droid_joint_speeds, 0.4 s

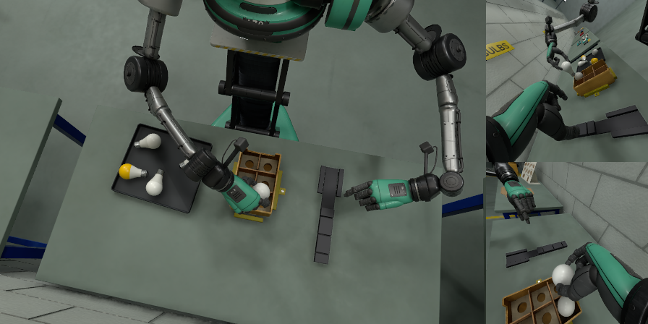R joints 45 15 -48 85 66 -67 8, 466 88 1057, -32 31 -89, 69 72 0, 27, tips 15 17 124, 15 74 125, 6 45 63, -10 43 56, -22 42 51. L joints 8 61 -6 81 121 -80 -88, 413 363 1033, 11 -36 -93, -23 90 -38, 43, tips 15 -7 124, 15 -86 126, 7 -44 74, -10 -40 66, -21 -39 59. Torso joints 418. Base. Camera 651 85 1941, -28 -6 -96, -20 98 -1

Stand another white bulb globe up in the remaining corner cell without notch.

[0.00, -0.07, 0.01, -0.10, 0.05, 0.02, -0.02, 0.88, 0.000, 0.000, 0.000, 0.000, 0.000, 0.000, 0.000, 0.000, 0.000, 0.000, 0.000, 0.000, 0.000, 0.000, 0.000, 0.00, 0.00, 0.00, -0.01, 0.00, 0.00, 0.00, 0.55, 0.000, 0.000, 0.000, 0.000, 0.000, 0.000, 0.000, 0.000, 0.000, 0.000, 0.000, 0.000, 0.000, 0.000, 0.000, 0.000, 0.000, 0.000, 0.000]
